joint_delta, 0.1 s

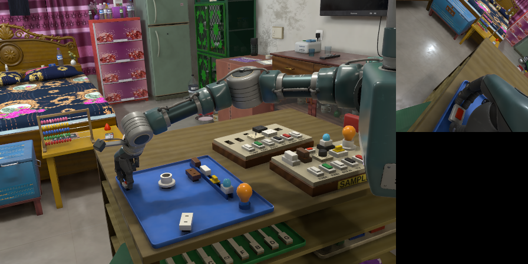R joints 87 16 -105 54 58 -71 89, 743 -127 27, 0 0 -100, 76 -64 0, 29, tips 15 23 124, 24 66 125, 6 67 125, -10 40 66, -22 39 60. Torso joints 595. Base. Camera 190 749 528, 32 -89 -33, -95 -32 -6

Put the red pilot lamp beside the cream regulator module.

R509514503523501499489483t501513498i499498499m500493498r500500498l501500498 B500500500
